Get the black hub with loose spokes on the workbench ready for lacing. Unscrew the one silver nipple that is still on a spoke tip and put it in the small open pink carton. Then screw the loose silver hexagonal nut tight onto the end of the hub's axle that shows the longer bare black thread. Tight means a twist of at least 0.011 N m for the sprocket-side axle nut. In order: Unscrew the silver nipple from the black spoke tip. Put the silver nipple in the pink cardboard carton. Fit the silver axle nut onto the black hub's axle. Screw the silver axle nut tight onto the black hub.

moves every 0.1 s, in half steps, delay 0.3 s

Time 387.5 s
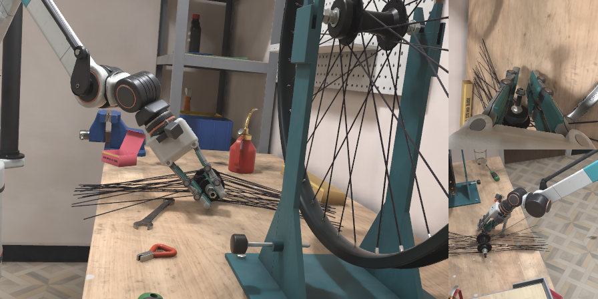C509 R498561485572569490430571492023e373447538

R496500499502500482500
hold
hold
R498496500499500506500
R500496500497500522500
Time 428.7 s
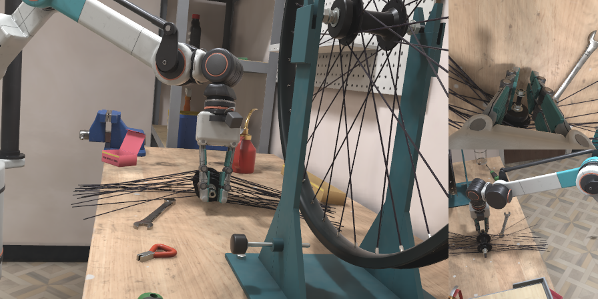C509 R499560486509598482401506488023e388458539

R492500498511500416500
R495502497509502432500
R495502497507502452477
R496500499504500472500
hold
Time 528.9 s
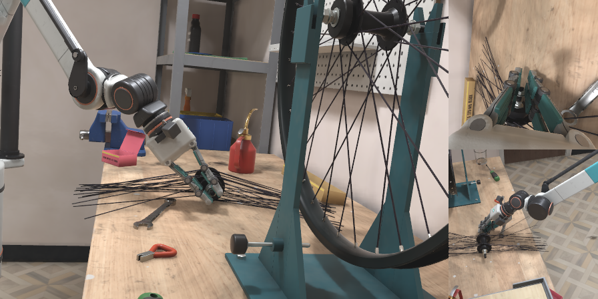C509 R498561488562578488421561490014e373447540

R502496498490502570500
R502498498492500562500
R502498498492500556500
R500498500493502548500
R500498500496502538500
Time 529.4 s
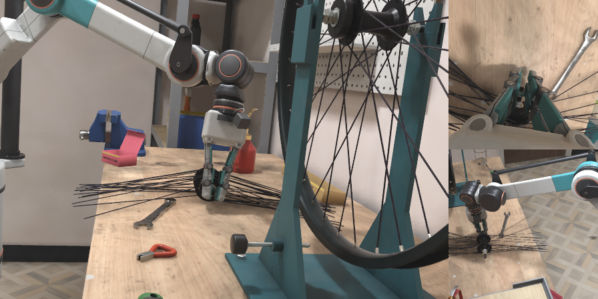C509 R500560489492597479401489488014e398467540

R498498500497500524510
R496496499497500512509
hold
R496498499
hold
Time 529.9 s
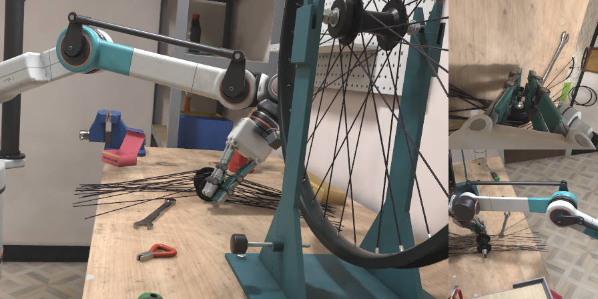C509 R501560489451583474416447489014e416495539

hold
hold
R496494499502500480500
R494494501504500462500
R489490502504502456500
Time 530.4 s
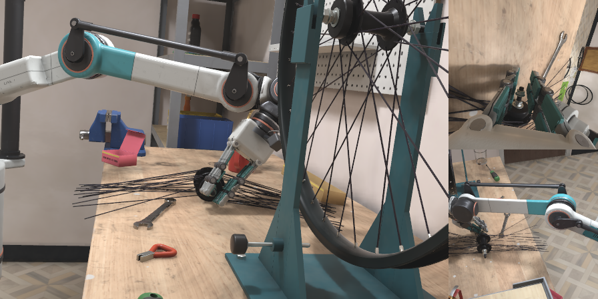C509 R501560489448581473418444490023e416497539

R495492503504502456500
R496496501506500446500
R492496498508498436500
R488492497509500432500
R490496498510500418500
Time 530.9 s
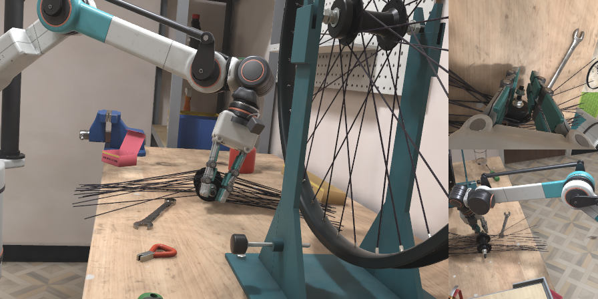C509 R500560489475594476405472489023e403473540

R492502498512498400500
R488500497513498398500
R490498498511500406500
R492500498510500420500
R494500499507500442500
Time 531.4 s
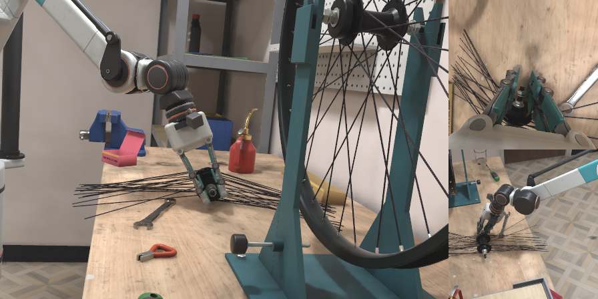C509 R498560489554583486416553490023e376448541

R497500497504500464477
R496500499502500484500
R496498499501500496500
hold
hold
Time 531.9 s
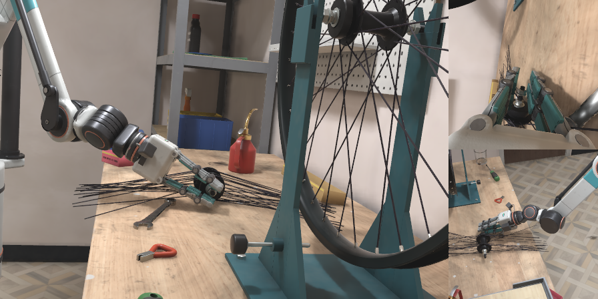C509 R497561489590541489458591495023e376451534

hold
R500496500501500506500
R500496500499500524500
R500494500494500546500
R502492500491500568500
R503492503491500584500
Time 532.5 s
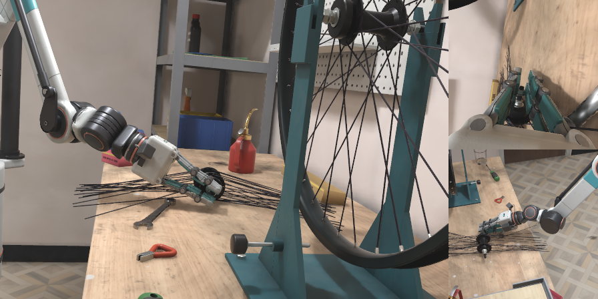C509 R497561489590543490456590495016e376451534

R506492501488502598500
R506492501486502599500
R506494501489502586500
R504496501491502576500
R502496500490502570500
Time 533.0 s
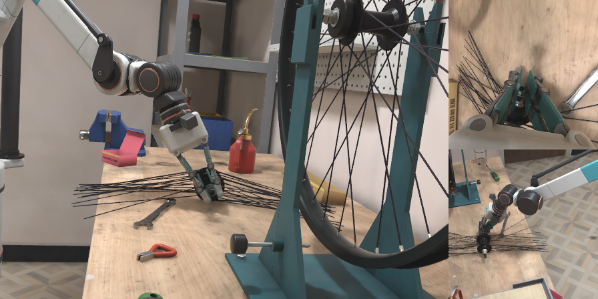C509 R498560489550585486414549489014e377448541

R503498503493500560500
R503498503494500554500
R500500500496502544500
R500500500496502534510
R498500502498500520509
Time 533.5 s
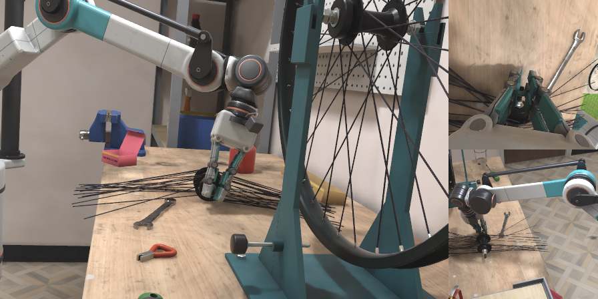C509 R500560489472593475406469489014e404474540

hold
hold
hold
R498498498503500486500
R496496499505500468500
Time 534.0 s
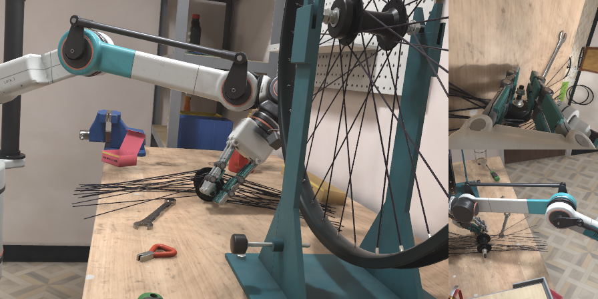C509 R501560489448581473417444491023e416496539

R492492500505500458500
R492492500506500454500
R494496499506500446500
R494496499508500436500
R490494498510500430500
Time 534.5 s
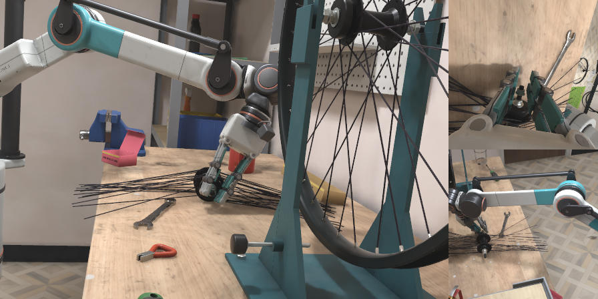C509 R500560489465590475408462489023e408479540

R490496498510500418500
R492500498512500402500
R490500500513500398500
R490500498511500404500
R493500496508500418500
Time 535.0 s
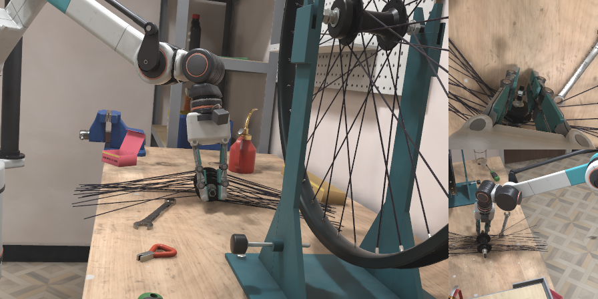C509 R499560489517597481402515489023e382452541

R495500497508500438500
R494500499505500460477
R496500499502500482500
hold
hold
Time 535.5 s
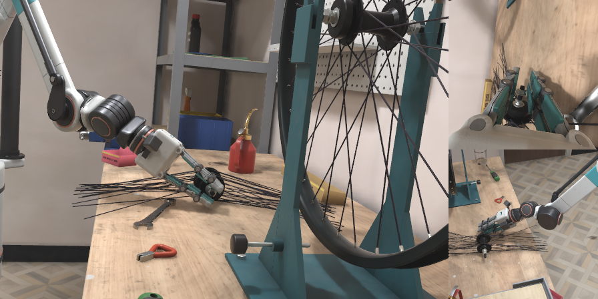C509 R497561489585552489447585494023e375449535

R500496500499500506500
R500494500497500522500
R500494500496498544500
R502492502493500566500
R503492503489500584500
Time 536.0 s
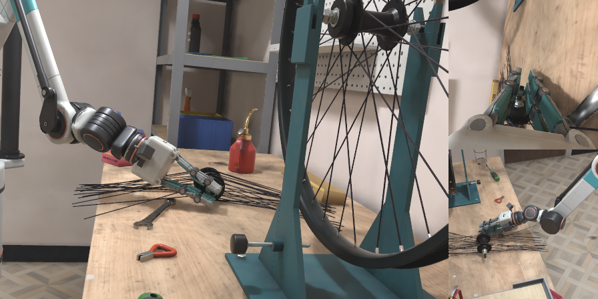C509 R497561489590542489457590495016e377451533

R506492501487500595500
R506492501488502600500
R506494501488502588500
R504496501489502575500
R502496500490502570500
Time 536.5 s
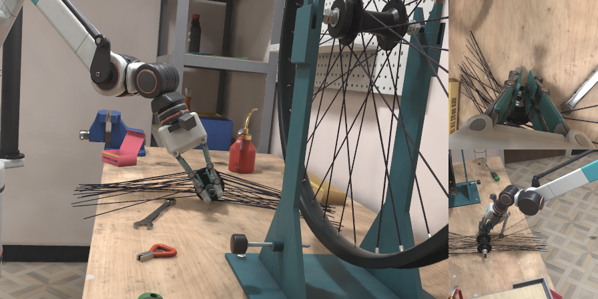C509 R498560489543589485410542488014e376448541

R504498501492502562500
R504500501494500554500
R502500500496500546500
R500500502496502536510
R498500502498502520509
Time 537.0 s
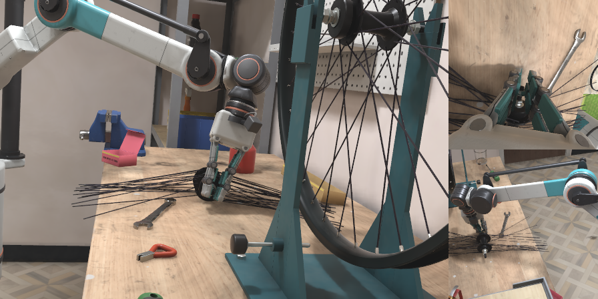C509 R500560489478595476404475489014e404474540

R498498502500500508500
hold
hold
hold
hold
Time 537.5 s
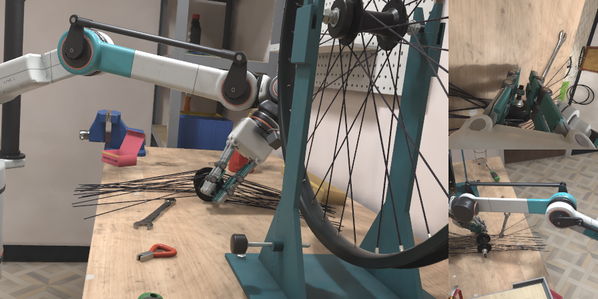C509 R501560489448581473418444491023e416496539

R496498499501500496500
R497498497502500480500
R495496497504500464500
R492494498504500456500
R492494500505500452500
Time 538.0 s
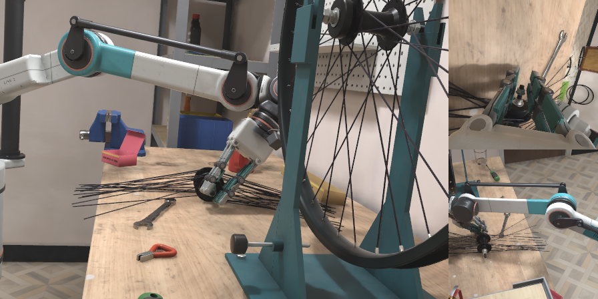C509 R501560489449582473417445490023e416495539

R494496501506498444500
R492496498509498434500
R490494498510500428500
R490496498512500412500
R492500500513498398500
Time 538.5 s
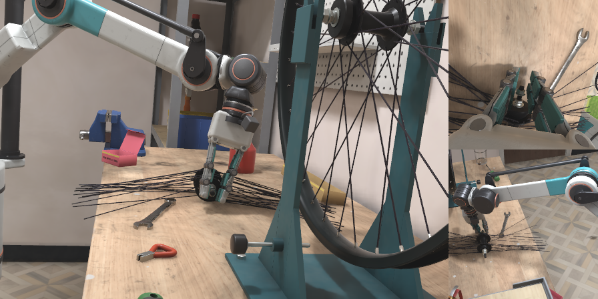C509 R500560489487596477402484488023e397466541

R488498499512500400500
R490500498512500410500
R495502497511500425500
R495500497506500444500
R496500499504500466477
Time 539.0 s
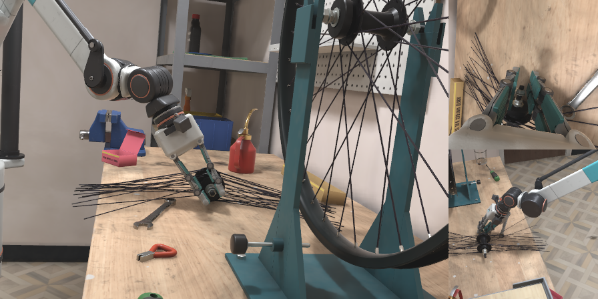C509 R498561489564576486423563490023e372446540

hold
R498498500
hold
hold
hold
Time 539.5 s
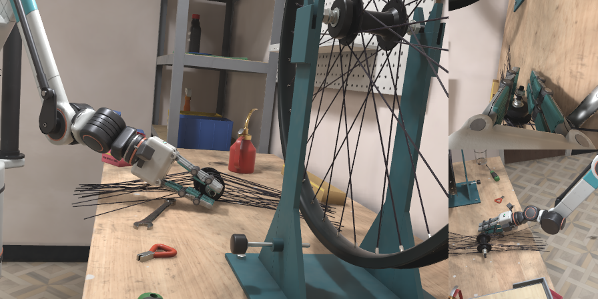C509 R497561488591541489458591495023e377452533

hold
R498498500500500498500
R498496500498500508500
R500496500496500526500
R500494502495500548500
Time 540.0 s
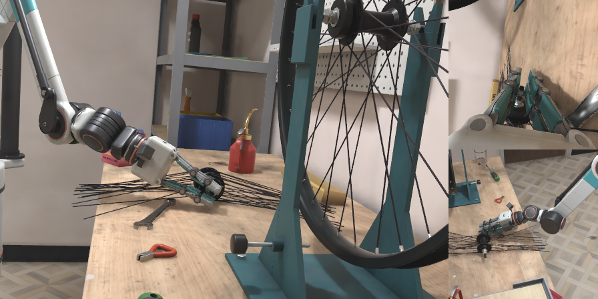C509 R497561488591541490458591495016e377451533

R502494502492500570500
R504492501488500588500
R506492501488502598500
R506492501486502597500
R506494501487502585500
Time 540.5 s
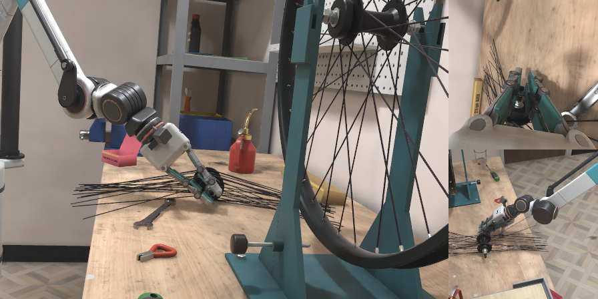C509 R497561489571570488429570491014e372446539

R506496501489502575500
R504496501491502568500
R502498500492502562500
R502498500494500556500
R502500500496500544500
